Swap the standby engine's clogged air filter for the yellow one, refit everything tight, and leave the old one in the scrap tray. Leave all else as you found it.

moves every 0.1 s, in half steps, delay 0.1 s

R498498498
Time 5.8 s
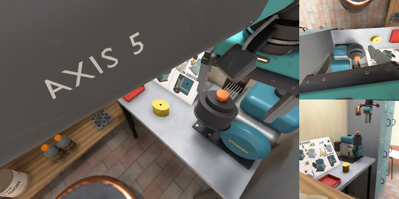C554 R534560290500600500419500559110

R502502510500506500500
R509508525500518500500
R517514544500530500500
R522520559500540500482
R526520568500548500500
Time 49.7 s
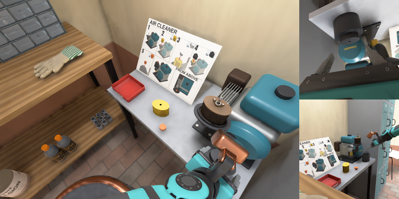C554 R545623277560567543442500582094

R464404462491532516494
R459386457490538520500
R454376456490542522491
R455368458491546524500
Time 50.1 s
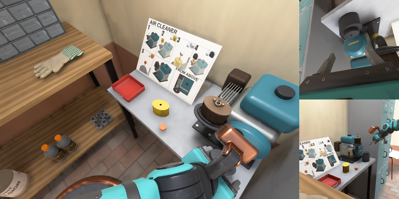C554 R540608272560574530456499590080

R456362464491546524491
R458358476493546524500
R462356485493546526491
R467358498495546527500
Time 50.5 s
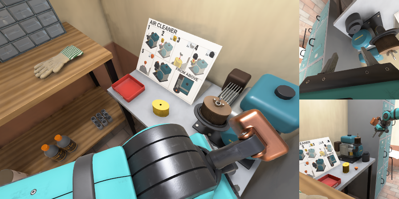C554 R533587267555583512479499598062

R474358511497546527491
R484362532500546529500
R494368552502546528491
R509386576504544528500
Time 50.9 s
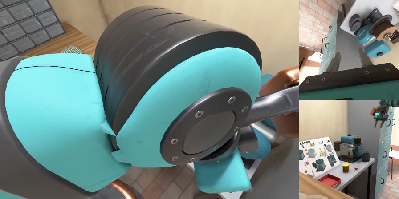C554 R529566269544590499504500600044

R522408598504544528492
R533440614506544527500
R542472626507544527500
R548510627509544527500
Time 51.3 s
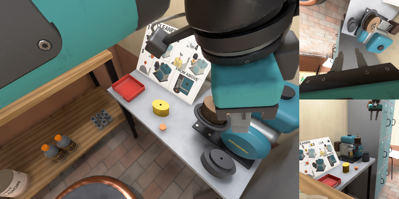C554 R532552283530595491528500596035

R550542625511544526500
R545574611513544526500
R538598596515544525500
R527614574517542523500
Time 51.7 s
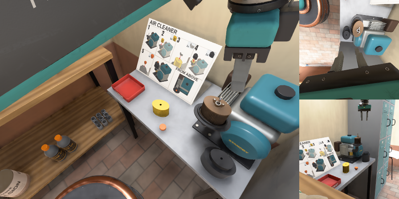C554 R540558302515599491550500587035

R519620555517540521500
R509608535513534516500
R504586520511528512500
R500556508507518507500
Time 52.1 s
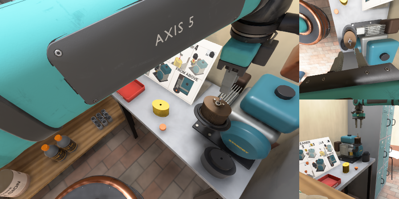C554 R543576311502600497567500574035

R496530503
hold
hold
hold
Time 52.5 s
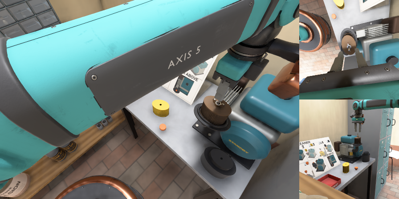C554 R543582312500600500571500570035

hold
R498514498
R498532498500502500497
R498548498
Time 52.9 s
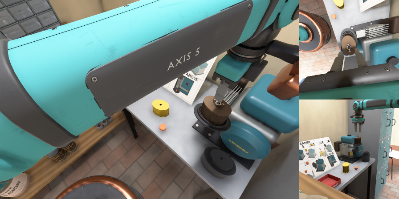C554 R543584311500600500571500570032

R498552500500502500497
R498550498
R498544500
R498530498
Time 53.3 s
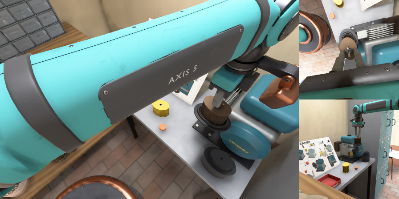C554 R543592312500600500572500569029

hold
hold
R496500499500500498478
hold
